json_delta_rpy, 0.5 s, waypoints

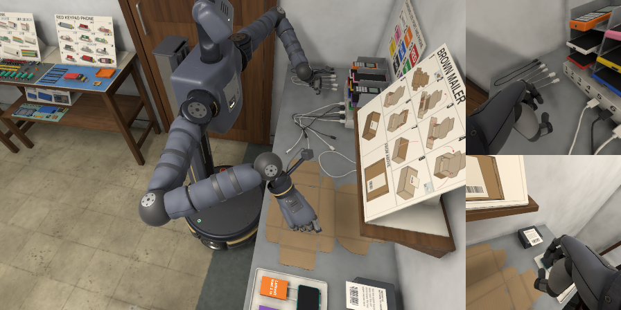R 499 -399 1048, 24 24 -94, 71 -71 0, 13, tips 17 28 106, 17 67 108, 6 43 74, -10 40 66, -22 39 60. L 421 454 845, 38 1 -92, 2 -100 0, 10, tips 18 -29 107, 18 -65 108, 7 -44 74, -10 -40 66, -22 -39 59. Base. Camera 471 -806 1804, -27 58 -77, 93 35 -6

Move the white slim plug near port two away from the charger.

{"right": {"position": {"x": 0.3, "y": 0.0, "z": -0.1}, "grip": 0.14, "thumb": {"thumb_x": 0.1, "thumb_y": -0.5, "thumb_z": -0.3}, "index": {"index_x": 0.0, "index_y": 0.7, "index_z": -0.7}, "middle": {"middle_x": 0.0, "middle_y": 0.0, "middle_z": 0.1}, "ring": {"ring_x": -0.1, "ring_y": 0.0, "ring_z": -0.1}, "little": {"little_x": 0.3, "little_y": 0.0, "little_z": 0.1}}, "left": {"position": {"x": 41.3, "y": 103.7, "z": -16.8}, "rotation": {"roll": 0.1, "pitch": 3.0, "yaw": 2.1}, "thumb": {"thumb_x": -0.4, "thumb_y": 0.4, "thumb_z": -0.1}, "index": {"index_x": -0.3, "index_y": -0.4, "index_z": -0.2}, "middle": {"middle_x": -0.8, "middle_y": 0.3, "middle_z": -0.5}, "ring": {"ring_x": 0.0, "ring_y": -0.1, "ring_z": -0.4}, "little": {"little_x": 0.7, "little_y": 0.3, "little_z": -0.7}}}
